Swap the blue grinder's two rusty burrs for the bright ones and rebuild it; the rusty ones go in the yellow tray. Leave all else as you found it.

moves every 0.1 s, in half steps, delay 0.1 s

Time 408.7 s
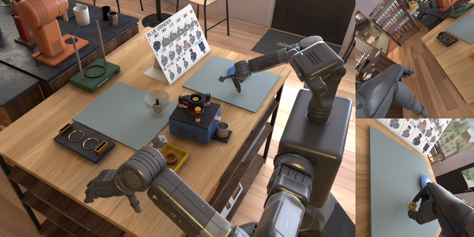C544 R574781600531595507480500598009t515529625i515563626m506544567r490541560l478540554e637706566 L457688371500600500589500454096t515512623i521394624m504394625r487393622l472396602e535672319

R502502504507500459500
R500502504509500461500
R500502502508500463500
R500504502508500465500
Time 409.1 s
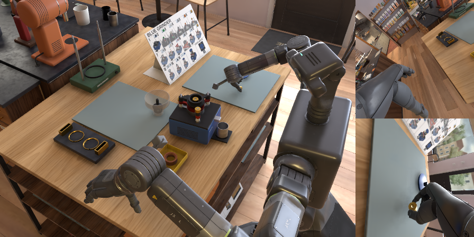C544 R576781601552585511480500598009t515529625i515563626m506544567r490541560l478540554e628706568 L456688371500600500589500454096t515512623i521394624m504394625r487393622l472396602e535673319

R502506504506500472500t502508498l500500501
R502508504505500480500
R504512504503500488500
R504514502
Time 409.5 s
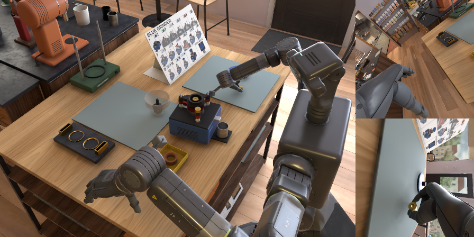C544 R576782602568572514480500598009t517530625i515563626m506544567r490541560l478540555e618708568 L456688371500600500589500454096t515512623i521394624m504394625r487393622l472396602e535673319

R502510500t500507498
R500504500
hold
hold
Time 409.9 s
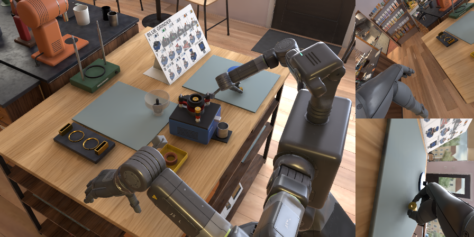C544 R577784602569570515480500598009t517529625i515563626m506544567r490541560l478540555e617709568 L456688371500600500589500454096t515512623i521394624m504394625r487393622l472396602e535673319

hold
Rt500504499i501496499
R500498500500498500500t501500500i500499500
Rt500499500i500501500
R502498500500500500500t500498500i500502500
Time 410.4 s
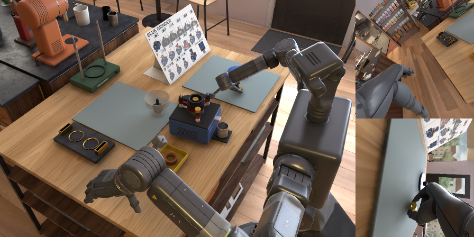C544 R577784602569571515479500598010t517529625i515564626m506544568r490541560l478540555e617709568 L456688371500600500589500454096t515512623i521394624m504394625r487393622l472396602e535673319

Rt500498500i500502500
R500496500t500497500i499503500
R500480500t499493500i499508499m500500502r500500502l500500502
R500462500498500502500t499492500i500508499r500499503l501499503
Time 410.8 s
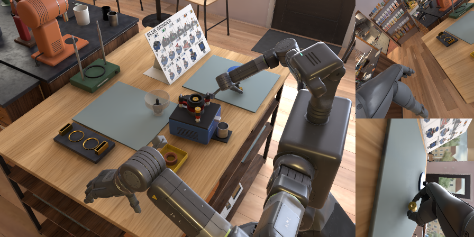C544 R577783602569571515479500598015t517526625i515567626m506544568r490541561l478540555e617709568 L456688371500600500589500454096t515512623i521394624m504394625r487393622l472396602e535673319

R502456502497502510500t498495499m500501503r500498503
R504462502495502520500t499498500m500500502r500499503l500499502
R506476502494500530500m500499504l500500502
R508482501492500537500
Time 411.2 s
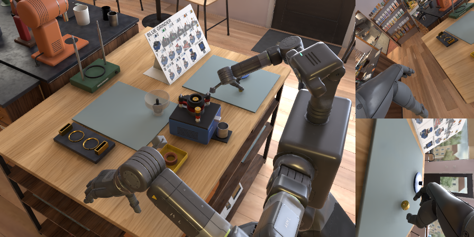C544 R577776602563577513480500598025t515519624i515574625m506544571r490540565l479539558e626706568 L456688371500600500589500454096t515512623i521394624m504394625r487393622l472396602e535673319

R508488501493500539500r500500501
R506488502493500539500
R506488502493500539500i500499500
R506488502491500539500
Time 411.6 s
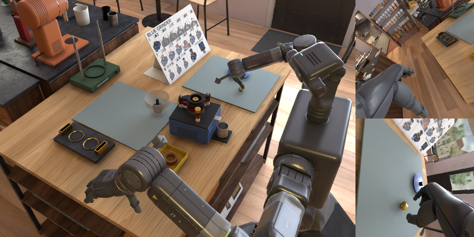C544 R577775602543590509480500598024t515519625i515574625m506543574r490540566l479539559e636704567 L457688371500600500589500454096t515512623i521394624m504394625r487393622l472396602e535673319

R508490501491500539500
R508490501493500539500
R506492502492500535500
R504492502494500530500
